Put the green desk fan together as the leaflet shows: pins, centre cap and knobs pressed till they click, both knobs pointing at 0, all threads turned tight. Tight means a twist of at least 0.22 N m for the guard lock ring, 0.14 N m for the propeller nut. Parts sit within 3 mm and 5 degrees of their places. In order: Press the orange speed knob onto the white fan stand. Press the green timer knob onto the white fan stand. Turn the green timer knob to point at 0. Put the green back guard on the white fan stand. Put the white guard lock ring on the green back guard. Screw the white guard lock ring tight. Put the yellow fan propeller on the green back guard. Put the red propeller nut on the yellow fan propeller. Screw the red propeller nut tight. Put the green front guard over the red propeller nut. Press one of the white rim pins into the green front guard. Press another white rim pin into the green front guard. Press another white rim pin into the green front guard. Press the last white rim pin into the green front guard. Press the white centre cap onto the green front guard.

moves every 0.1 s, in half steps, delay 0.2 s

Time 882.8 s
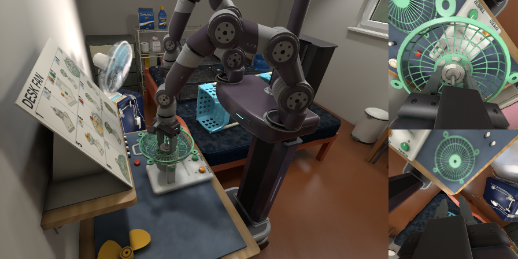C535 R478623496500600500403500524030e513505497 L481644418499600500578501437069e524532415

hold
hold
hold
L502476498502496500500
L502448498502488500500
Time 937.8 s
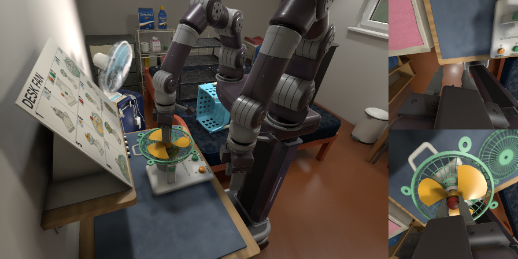C535 R481633416501600500510500600027e512525454 L534622358500600500494500600045e561508387

R502498504500558500500
R502498504500544500500
R500498504502540500500
R500498504502540500500
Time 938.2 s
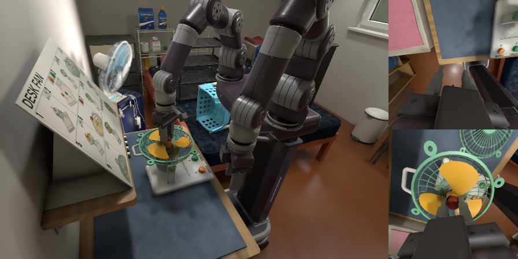C535 R481634416501600499561500579027e512525454 L534622358500600500494500600045e561508387

R500498504500540500500
R502498504500540500500
R502498504502540500500
R502498504502540500500
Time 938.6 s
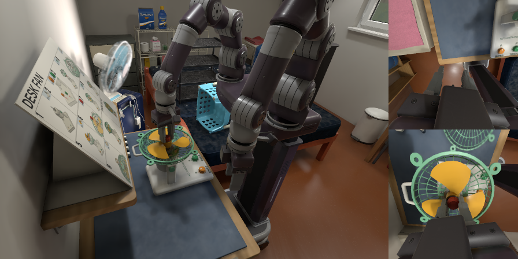C535 R481634416501600499582500557027e512525454 L534622358500600500494500600045e561508387

R502498504500540500500
R502498504500540500500
R502498504500540500500
R502498504500540500500
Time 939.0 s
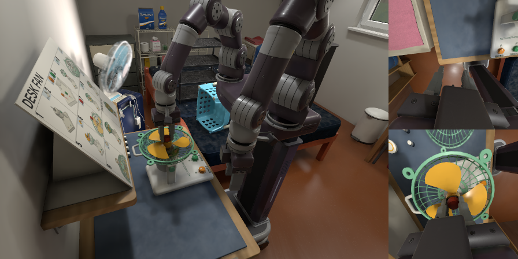C535 R481634416501600500595500530027e512525454 L534622358500600500494500600045e561508387

R502498502500540500500
R502498502502534500500
R502498502502524500500
R502498502500498500500
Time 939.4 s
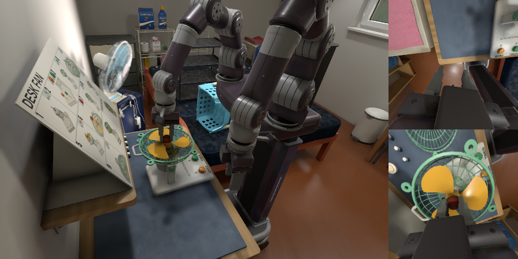C535 R481634416501600500600499505027e512525454 L534622358500600500494500600045e561508387

hold
hold
hold
hold
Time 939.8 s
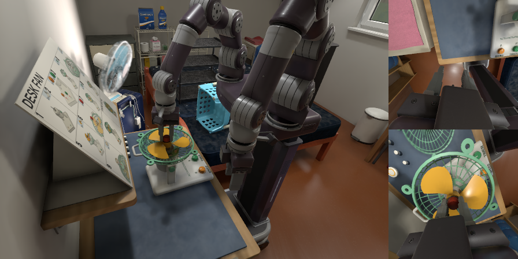C535 R481634416501600500600499502026e512526454 L534622358500600500494500600045e561508387

R502498502498512500500
R502498502498522500500
R502498502500518500500
hold
hold
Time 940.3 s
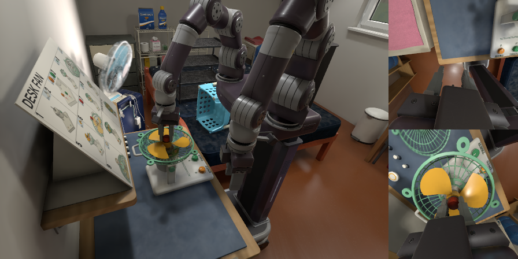C535 R481634416501600499600499493026e512525454 L534622358500600500494500600045e561508387

hold
hold
R502498502500502500519
hold
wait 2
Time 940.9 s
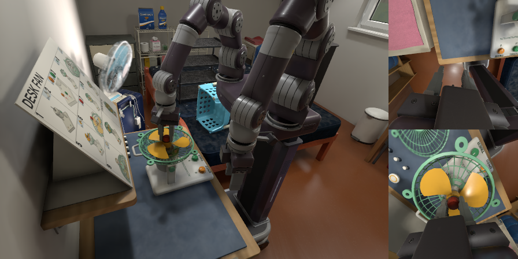C535 R481634416500600500600500491045e512526454 L534622358500600500494500600045e561508387

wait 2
R500480502
R502462506500498500500
R503460524500490500500
R506466546500478500500
